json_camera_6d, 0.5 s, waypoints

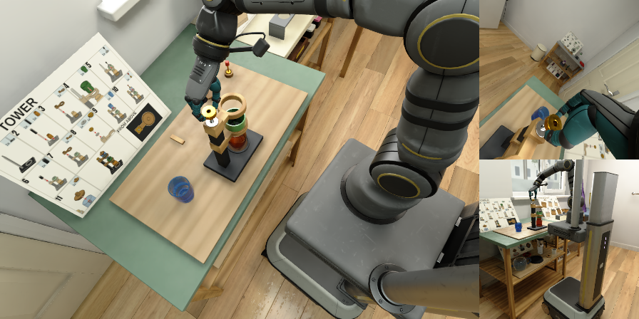R -64 -99 546, 8 43 90, -64 71 -29, 15, tips 13 20 104, 12 57 105, 5 38 53. Base. Camera 1486, -8 -43 -90
{"arm": {"position": [-0.064, -0.099, 0.546], "rotation": [0.764, 0.552, -0.333, -0.640, 0.712, -0.288], "gripper": 0.015, "thumb": [0.013, 0.020, 0.104], "index": [0.012, 0.057, 0.105], "middle": [0.005, 0.038, 0.053]}, "base": [0.000, 0.000, 0.000]}

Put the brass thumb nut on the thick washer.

{"arm": {"position": [-0.063, -0.094, 0.555], "rotation": [0.767, 0.571, -0.293, -0.640, 0.710, -0.292], "gripper": 0.000, "thumb": [0.014, 0.032, 0.101], "index": [0.014, 0.045, 0.102], "middle": [0.005, 0.038, 0.053]}, "base": [0.000, 0.000, 0.000]}
